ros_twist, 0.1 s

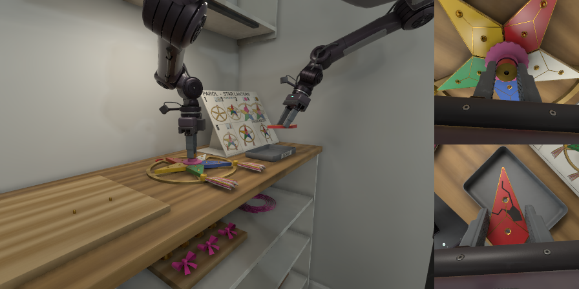R 451 -284 989, 24 44 -87, 88 -48 0, 47. L 534 87 913, 0 0 -100, 67 -74 0, 27. Base. Camera -99 456 1085, 79 -59 -19, -60 -80 -1

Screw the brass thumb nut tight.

right_twist: {linear: {x: 0.000, y: 0.000, z: 0.000}, angular: {x: 0.00, y: 0.00, z: 0.00}}
right_gripper: {position: 0.038}
left_twist: {linear: {x: 0.000, y: -0.002, z: -0.005}, angular: {x: 0.00, y: 0.00, z: -2.04}}
left_gripper: {position: 0.000}
cmd_vel: {linear: {x: 0.000, y: 0.000}, angular: {z: 0.00}}
